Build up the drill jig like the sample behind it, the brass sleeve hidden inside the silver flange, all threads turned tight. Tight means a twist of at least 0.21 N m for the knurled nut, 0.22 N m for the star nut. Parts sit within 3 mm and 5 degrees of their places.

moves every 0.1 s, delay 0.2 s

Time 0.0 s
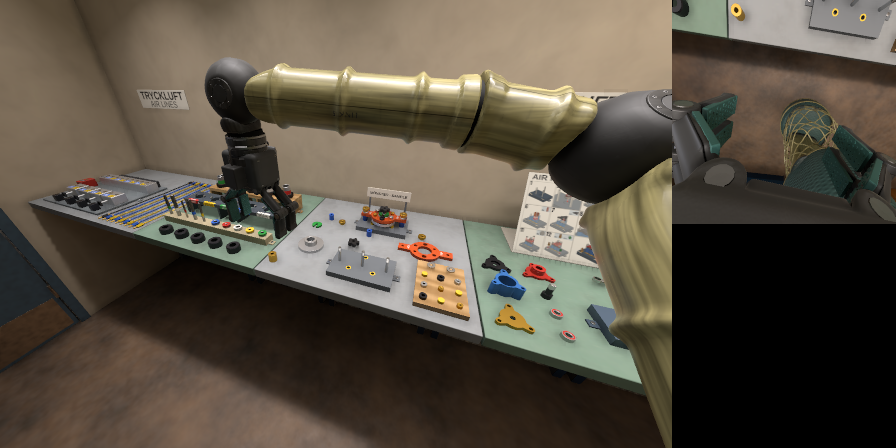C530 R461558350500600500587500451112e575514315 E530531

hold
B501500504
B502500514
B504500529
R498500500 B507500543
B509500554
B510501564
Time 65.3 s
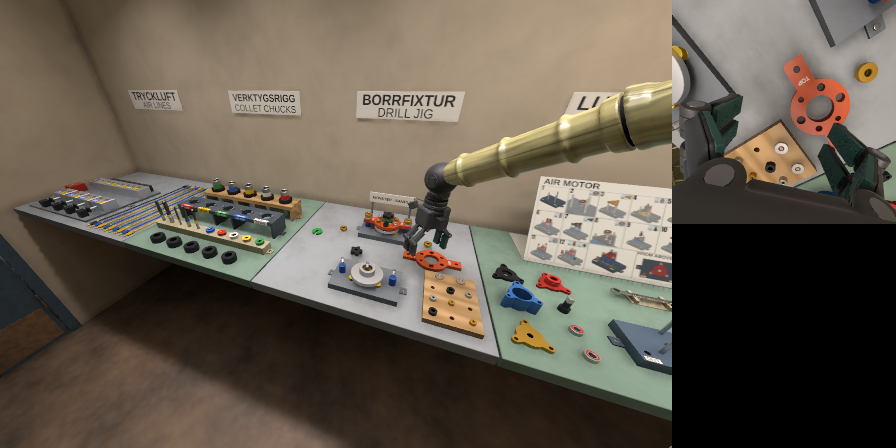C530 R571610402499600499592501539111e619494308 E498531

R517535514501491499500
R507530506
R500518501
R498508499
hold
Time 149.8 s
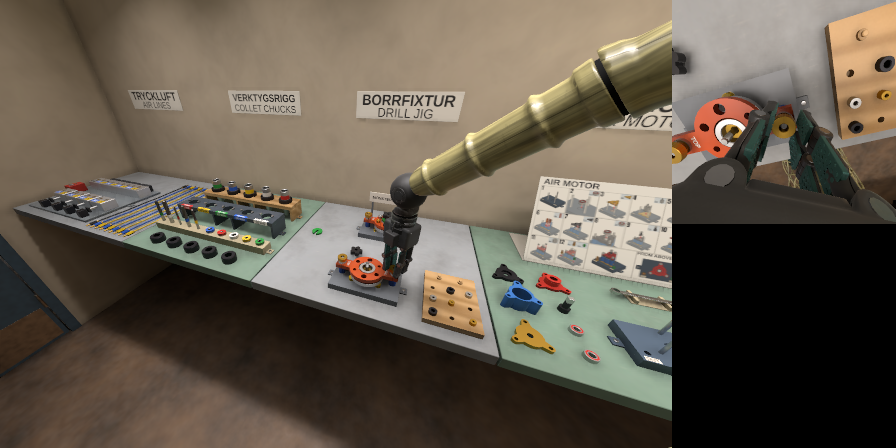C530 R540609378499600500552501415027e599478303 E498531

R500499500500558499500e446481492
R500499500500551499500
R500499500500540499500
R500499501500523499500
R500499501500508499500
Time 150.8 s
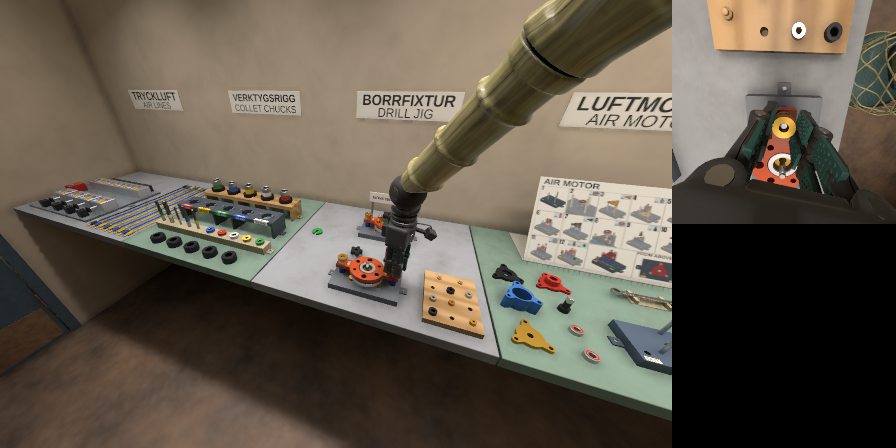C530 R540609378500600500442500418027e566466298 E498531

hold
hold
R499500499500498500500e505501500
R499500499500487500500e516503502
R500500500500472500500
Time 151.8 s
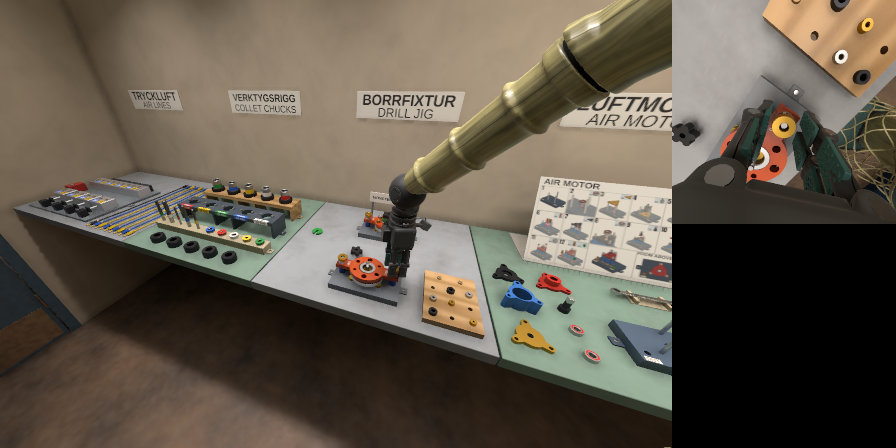C530 R540609378500600500510500401038e582470300 E498531

R500500500500441500500e546528510
R499500500499441500500
R500500500499441500500e541531510
R500500499500441500500
R499500499500441501500e533531508
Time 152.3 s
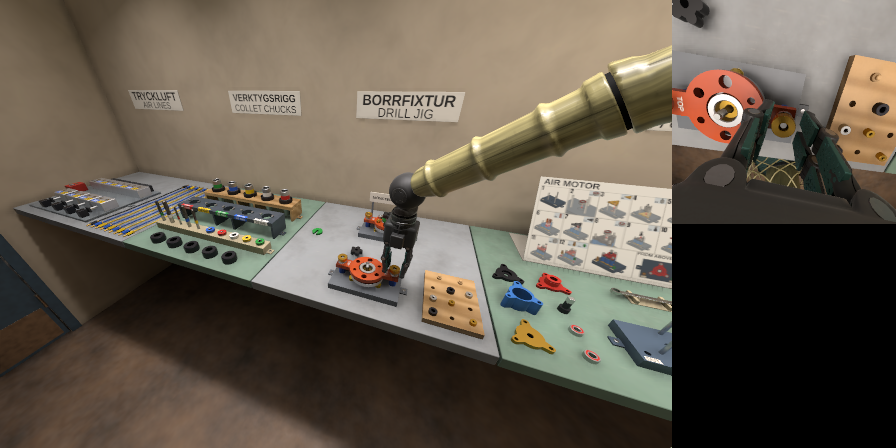C530 R540609378500600500593500464038e608484305 E498531

R499500499500442501500
R500501500500443500500e525528508
R500500500500444500500
R499500500499445500500e519525507
R499500500499446500500
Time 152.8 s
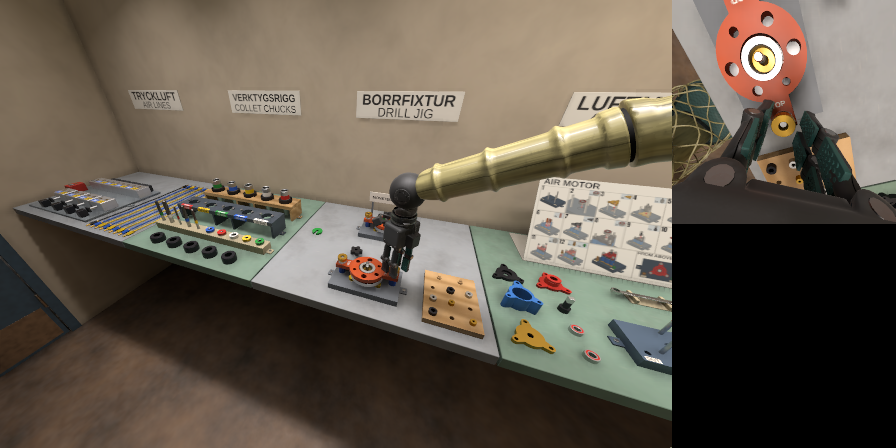C530 R540609378500600500575500566038e624500310 E498531

R500501500500446500500e515522506
R499500500500446501500
R499500499500446501500e513521505
R500500500500446500500
R500500500500446500500e510518504
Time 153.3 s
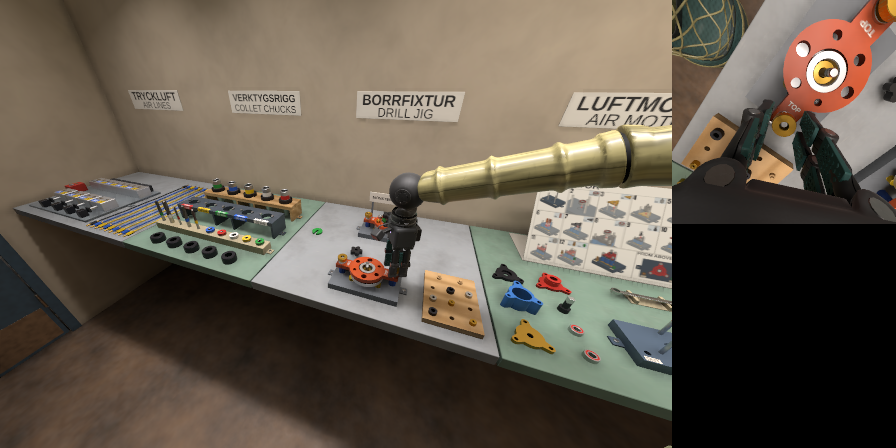C530 R540609378500600500484500599038e633512313 E498531

R499500500500446500500
R500500499500446500500e509518504
R500499499500446500500
R500500500499446501500e507516504
R499500500499446500500
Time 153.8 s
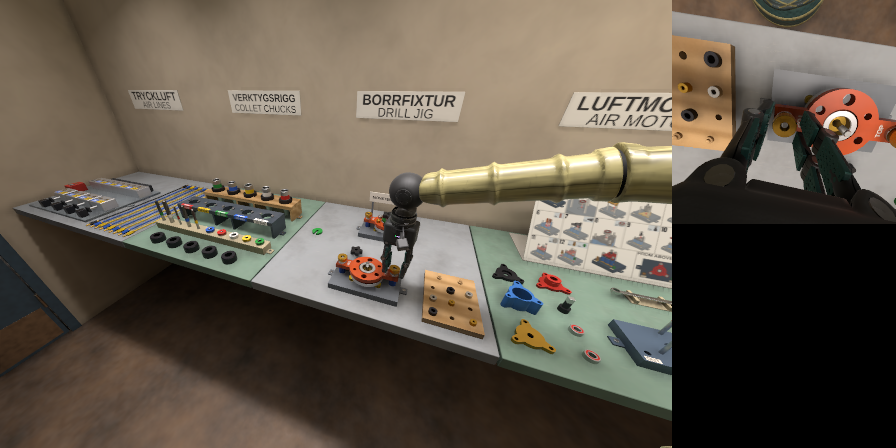C530 R541609378500600500408500540038e638521315 E498531

R499501500500447500500e506515504
R499500500500448501500
R500500500500451501500
R500500500500457500500e504510502
R499500499500467500500
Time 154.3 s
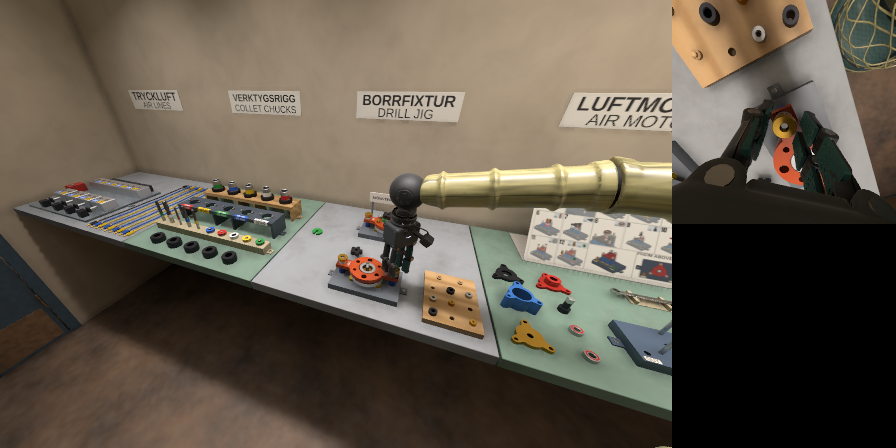C530 R540609378500600500421500439038e642530317 E498531

R499499499500483500500
R500500500500495500484
hold
hold
hold
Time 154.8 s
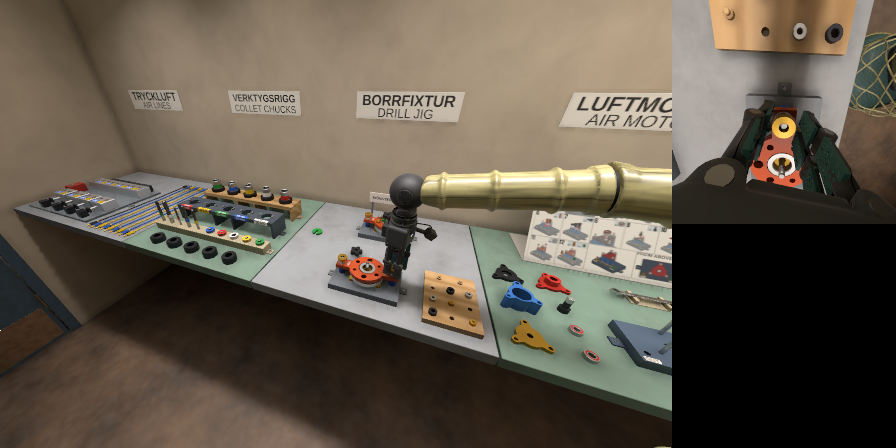C530 R540609378500600500443500418029e642532318 E498531

R500500500500506500500
R500500500500519500492
R500500500500533500500e497494499
R500500500500544499500
R500500500500550499500e495489498
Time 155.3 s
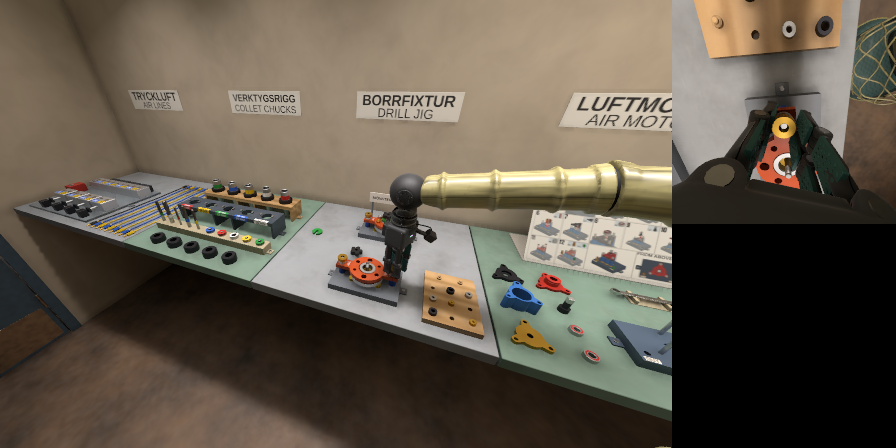C530 R540609378500600500429500430027e642531318 E498531

R500500500500552499500
R500500501500552499500e495487497
R500500501500553499500
R500500501500554499500e493485497
R500500501501554499500
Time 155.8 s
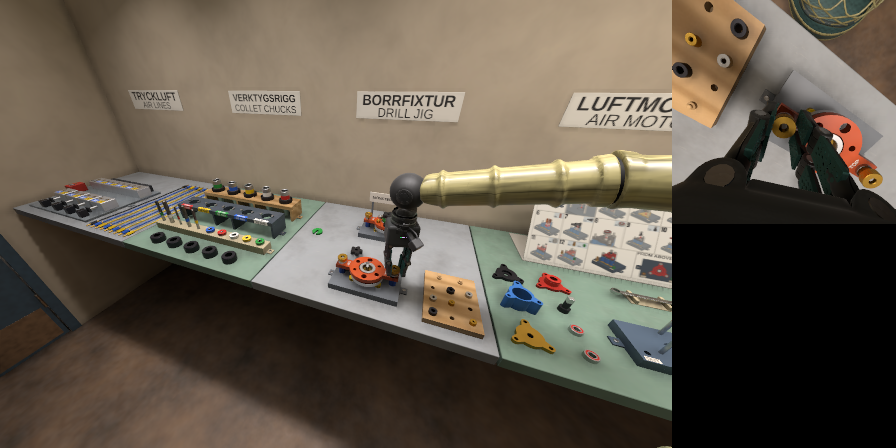C530 R540609378499600499403499524027e639524316 E498531

R501500501500554499500e492483496
R501500501500554499500e491484497
R501500501500554498500
R501500501500554498500e488480496
R501500500500555499500
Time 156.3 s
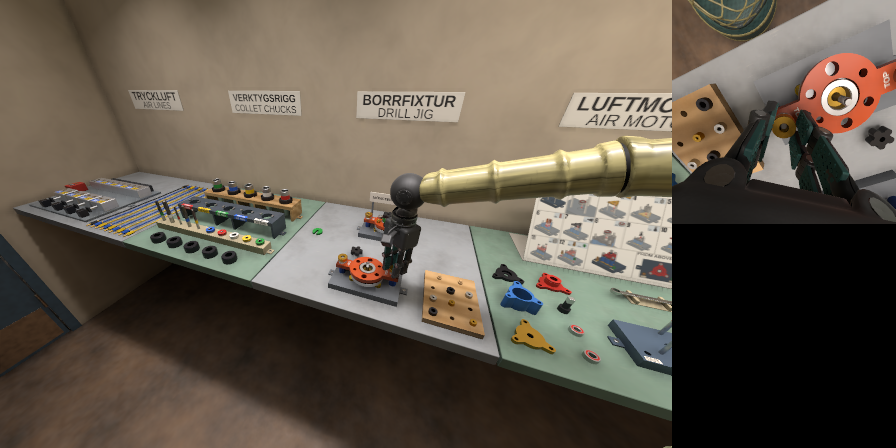C530 R540609378499600500459499591027e637517314 E498531

R501500500500555499500e487480495
R501500500499554499500
R501500500499554499500e483477495
R501500500500555499500
R501500499500556499500e479474494
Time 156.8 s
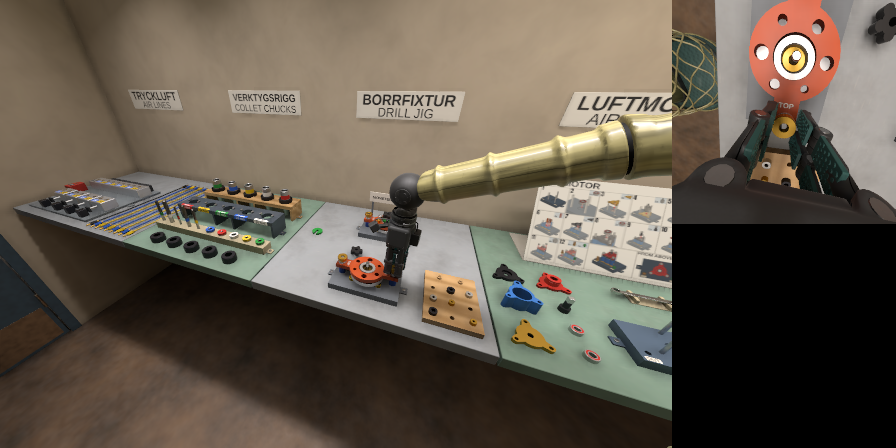C530 R540609378499600500555500583027e630507312 E498531

R501500499499557499500
R501500499499557499500e473472493
R501500499499558499500e470472492
R501500499500559499500e465470491
R500500499500559499500e460469491
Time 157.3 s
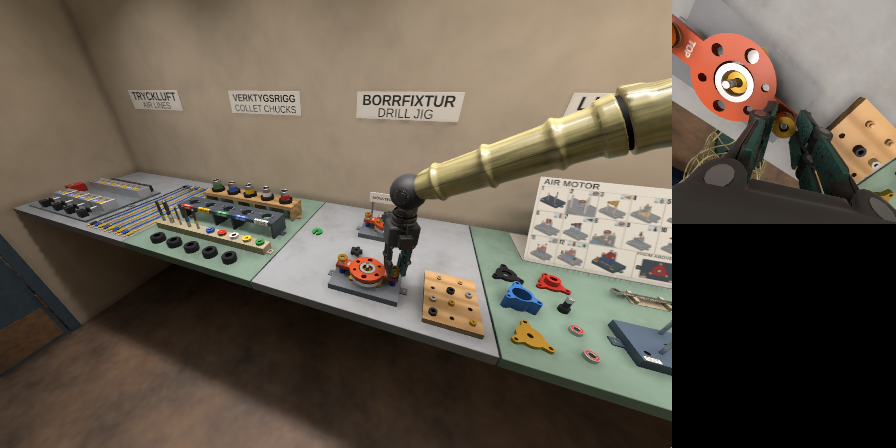C530 R540609378499600500600501494027e619493308 E498531

R500500499499559498500e456470492
R500500499499560499500
R500499499499560499500e450472491
R500499499500560498500e448475492
R499499500500559498500
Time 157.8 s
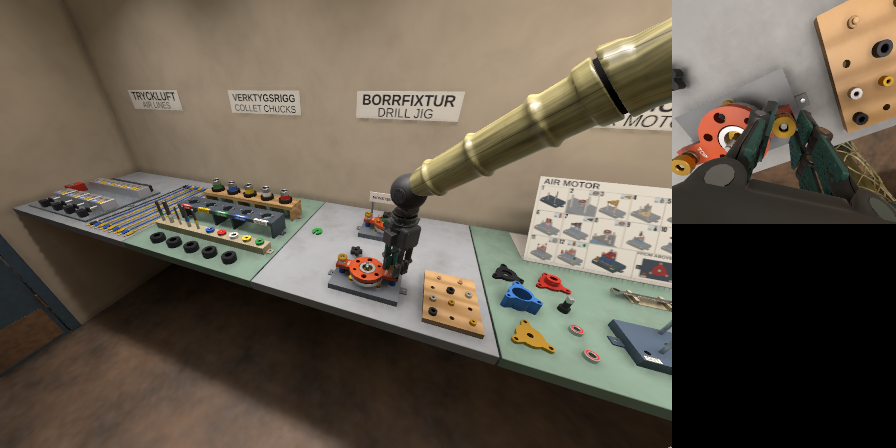C530 R540609378499600500540501408027e598478303 E498531

R499499500500555499500
R500499500500549499500e454487493
R500499500500540499500
R500499500500533499500
R500499501500527500500e462494496
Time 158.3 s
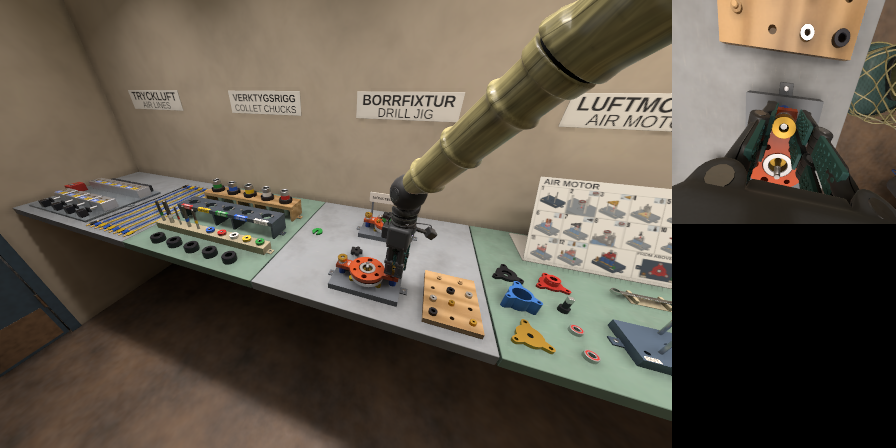C530 R540609378500600500445500417028e573467299 E498531

R500499501500522500500e460495495
R500499500501515499500
hold
hold
R501499500500511500500e473499498
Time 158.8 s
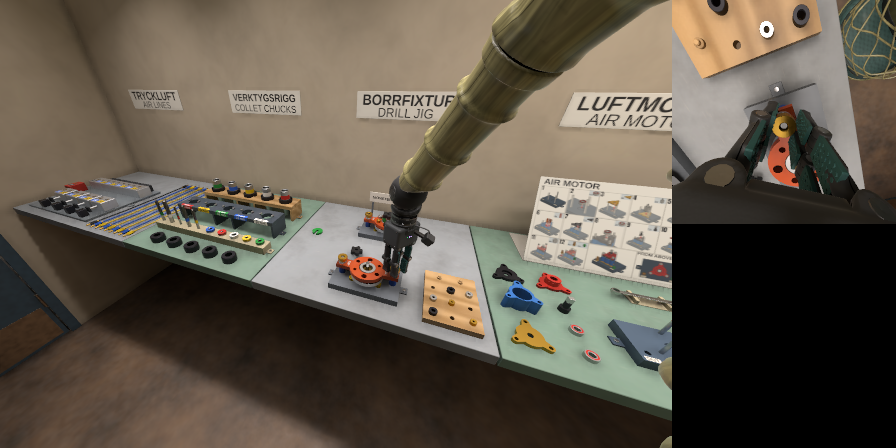C530 R540609378500600500417500445026e555465297 E498531

R501499500500520500500e455500497
R500499500500515499500
R500499500500506499504
hold
hold
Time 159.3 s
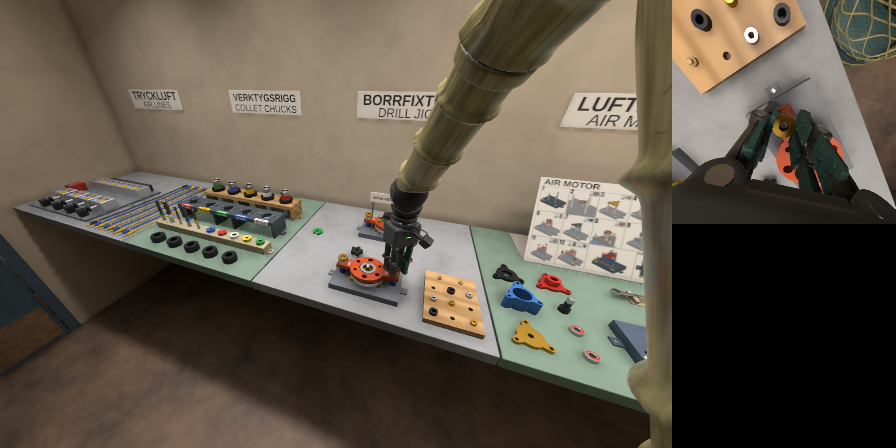C530 R540609378500600500408500461026e543465296 E498531

hold
hold
R501500500500511499500e474502498
R501499500500520499500e461504497
R500499500500516499500
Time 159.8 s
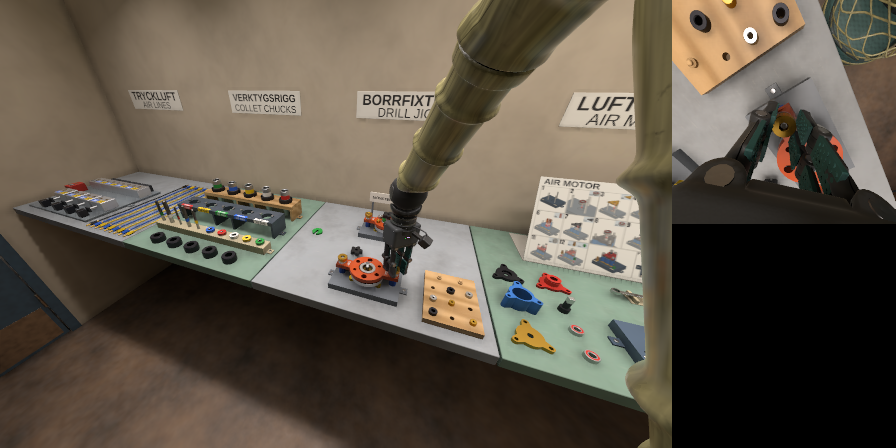C530 R540609378499600500407499463026e542465295 E498531

hold
hold
R501500500500503500510
hold
hold
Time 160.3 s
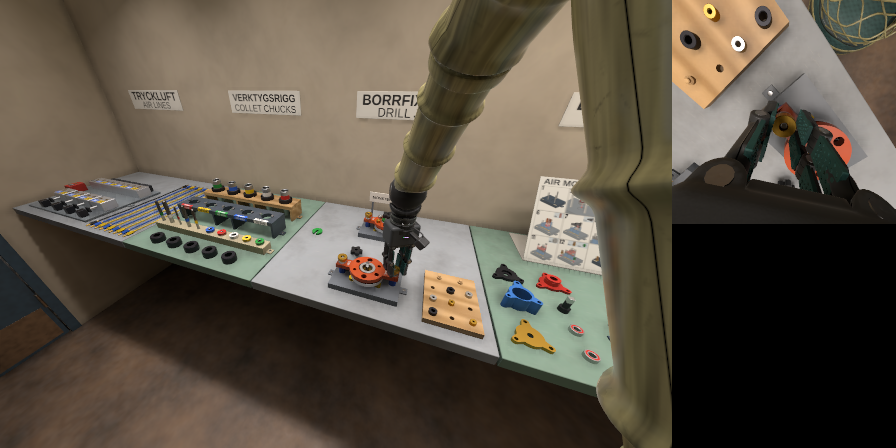C530 R540609378500600500402500479027e533466295 E498531

hold
R499498500
R501489498
R504481495500497500500
R509483489500482500500
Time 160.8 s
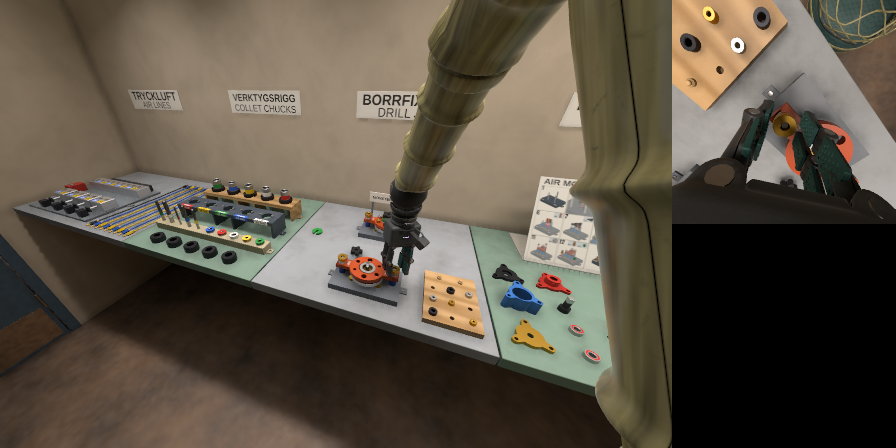C530 R540609378500600500402500481037e532466295 E498531

R513491484500465500500
R515498484500456500500e552490489
R513500485500454500497e556494492
R511501486499454500500
R510501487499454500500
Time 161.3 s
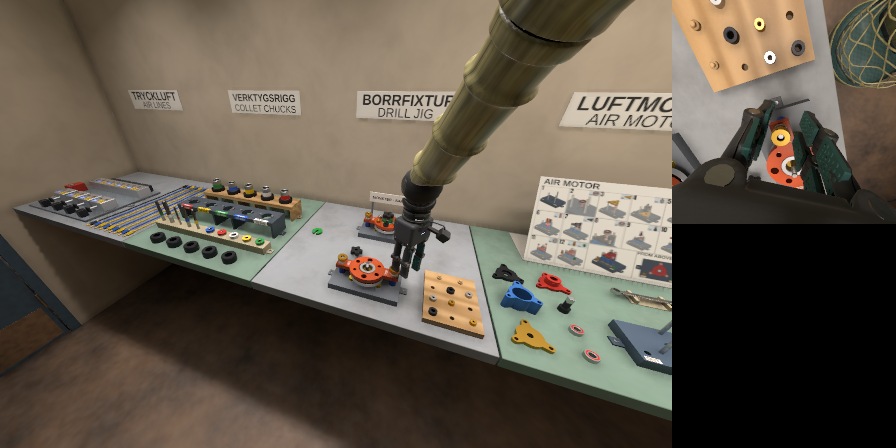C530 R546603372500600500425500434037e546460287 E498531

R511501488500454501500e553502494
R511502487500454501500e555505494
R511502487500454500500e554508494
R509502488500454500500e552511494
R510502487499454500500e552513494
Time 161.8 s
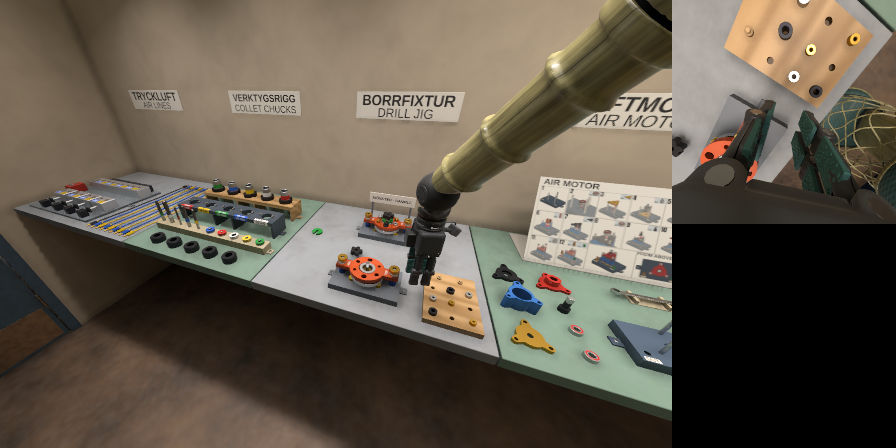C530 R552604365500600500501500400034e575461284 E498531

R511503487499454500500e552515494
R512505486500454500500e552518494
R512508485500455500500e550520495
R512515485500462500500e540520499
R511522486500472500500e528517504
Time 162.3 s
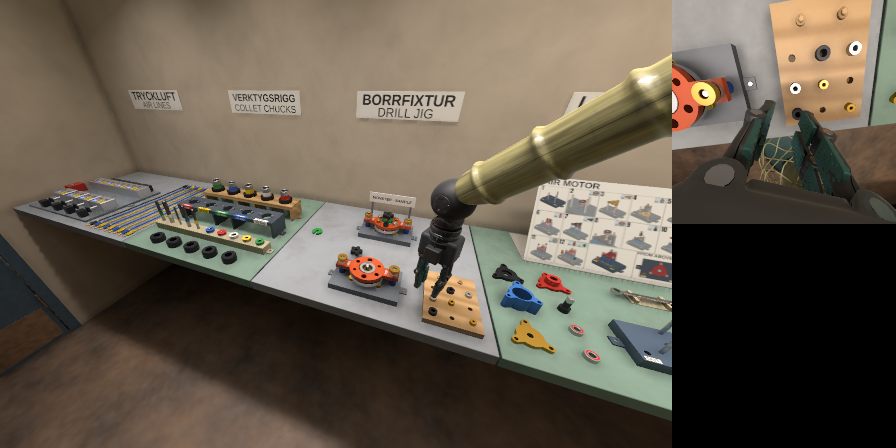C530 R558606358500600500577500436034e603468281 E498531

R507525491500485500500e512512511
R502523496e500507515
R499515499e495503511
Re497501504
hold
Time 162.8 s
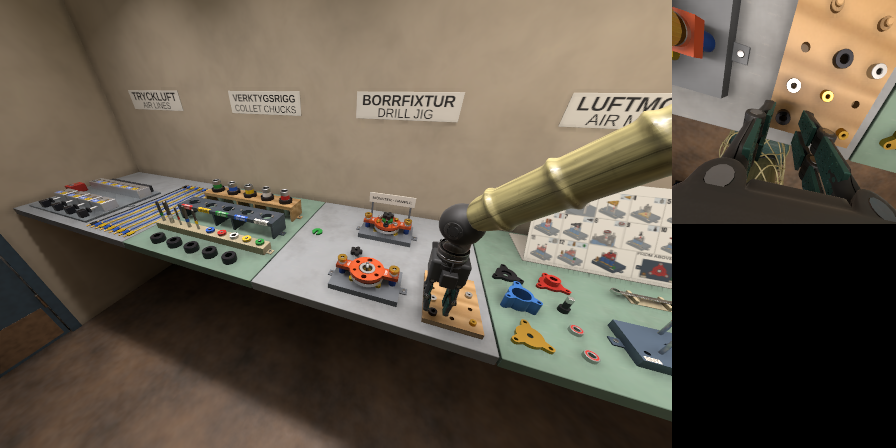C530 R562617353499600500594501466034e616476284 E498531

hold
R500507500
R499513500499500499492
R499512500
R499505501500500500500
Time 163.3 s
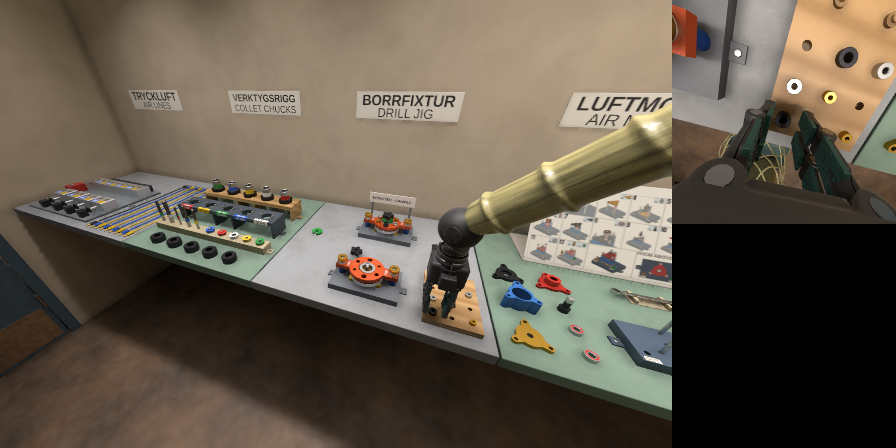C530 R562620353500600500594500466034e615476286 E498531

R500501499
hold
hold
R499500500500500500484
hold
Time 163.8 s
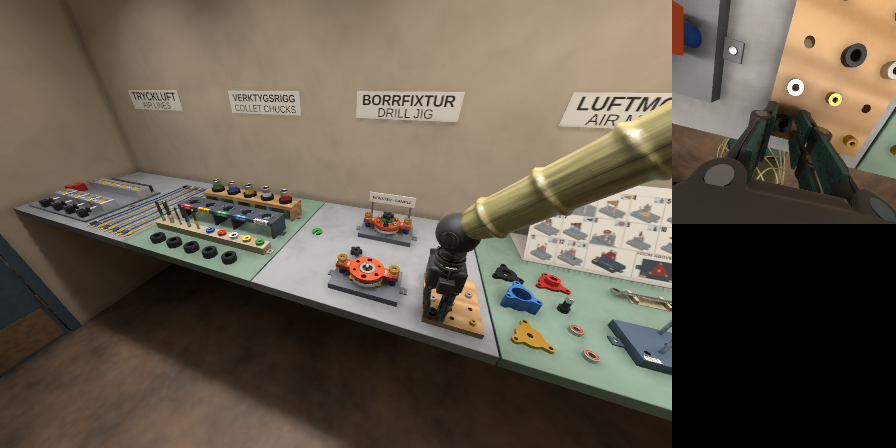C530 R562622353500600500594500466026e613477289 E498531

hold
hold
hold
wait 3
R500490500
R498479501e507497485
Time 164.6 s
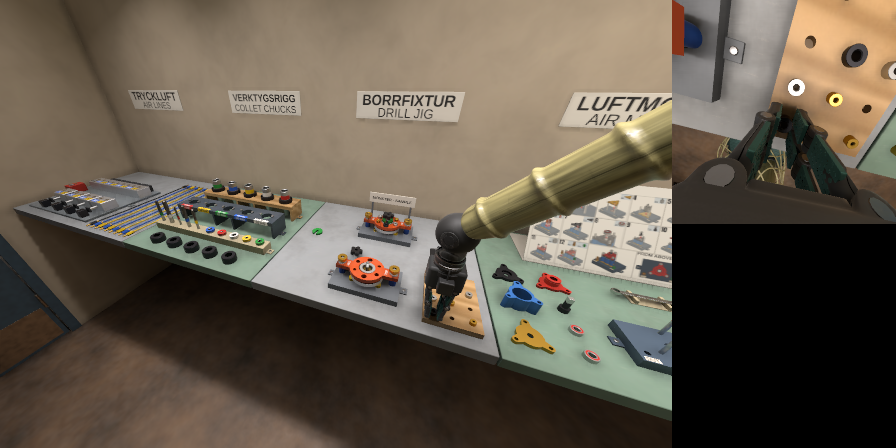C530 R562622353500600500594500466018e613477289 E498531

R490470505e504495485
R480467511e495494492
R467474518e483494507
R459483521e474495520
R456490523e470497526
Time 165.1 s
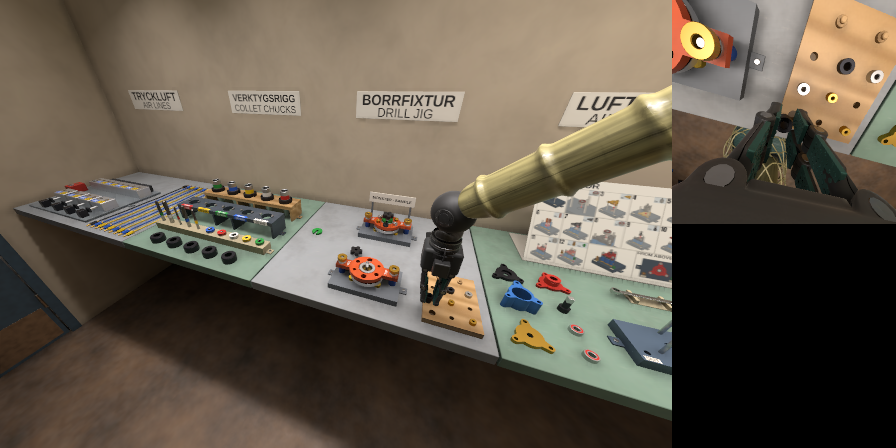C530 R556609356500600500594500466018e613474283 E498531

R456492524e470499526
R456492524e469500525
R455493523e469501524
R456496523e469503525
R460501521e470505524
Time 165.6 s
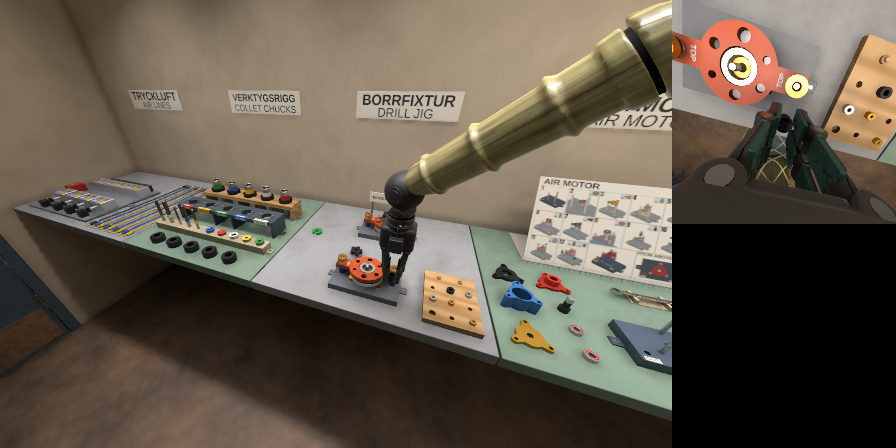C530 R533603368501600499594499466018e597473296 E498531

R473508514e478506520
R487514507e488505514
R497510502e496503507
R500504500e500501502
Re501500500
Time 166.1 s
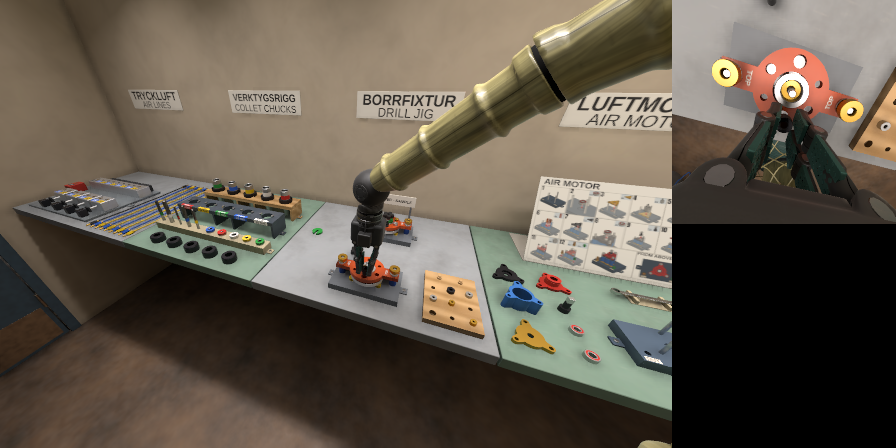C530 R518607376500600500594500466018e583475307 E498531

hold
hold
R499503501
R498507501
R498511501
R499513500
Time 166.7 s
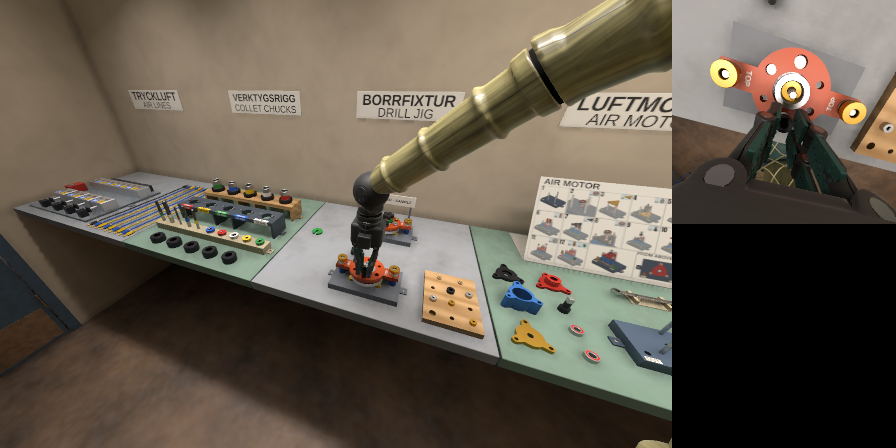C530 R518607376500600500594500466018e583475308 E498531

R500515500
R500518500
R500516500
hold
hold
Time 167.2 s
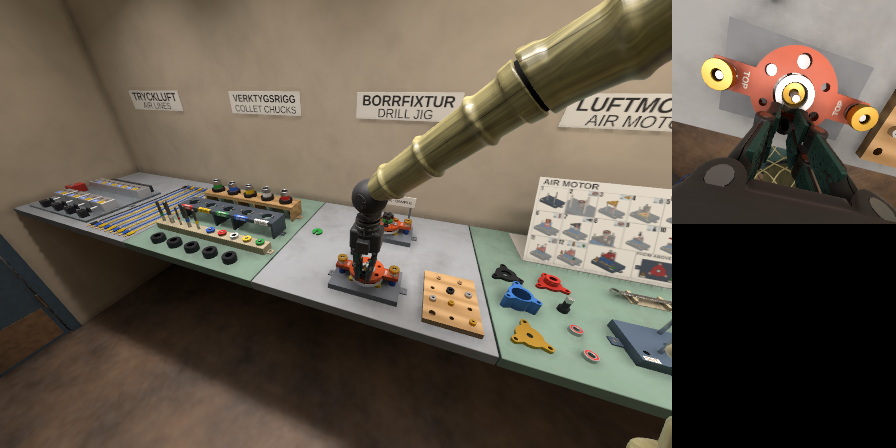C530 R517612376500600501594500466018e580476311 E498531

R500506500e504505504
R500501500e505503502
R500500500e504502502
R500500500499500500510e502501502
R500501500500500500507e500501501
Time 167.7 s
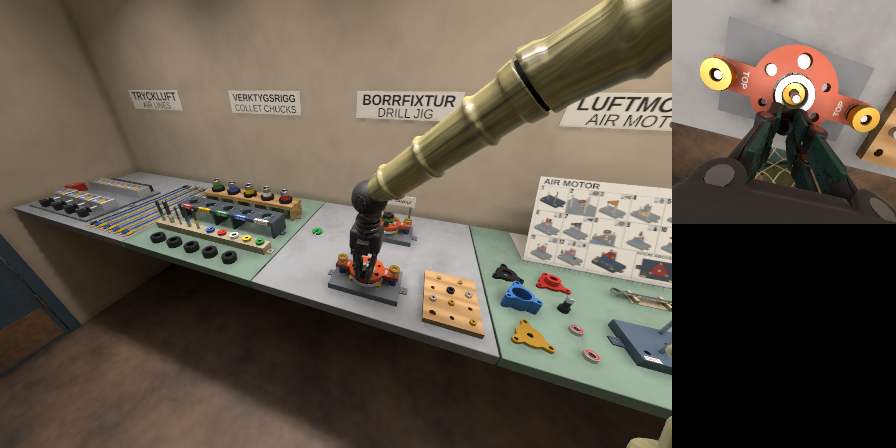C530 R518612376500600501594500466018e581476310 E498531

Re500500501
R500501500
R500500500
R500496500
R500491500
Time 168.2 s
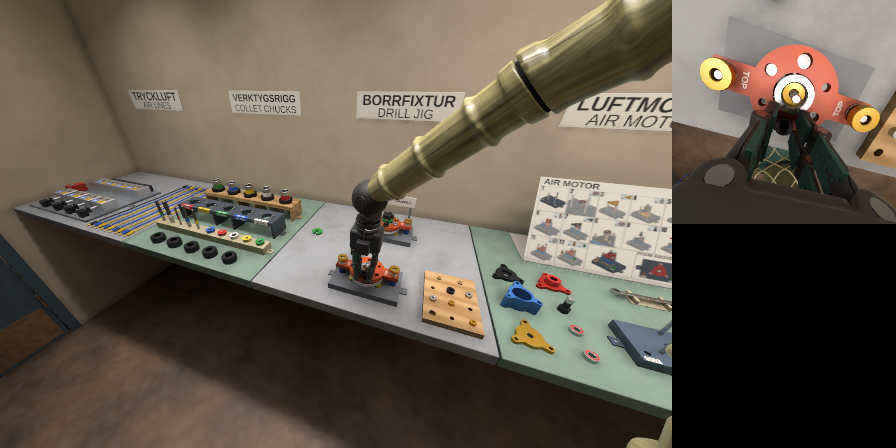C530 R518612376500600500594500466025e581477310 E498531

R500488500
R500489500
R500494500
hold
R500500500
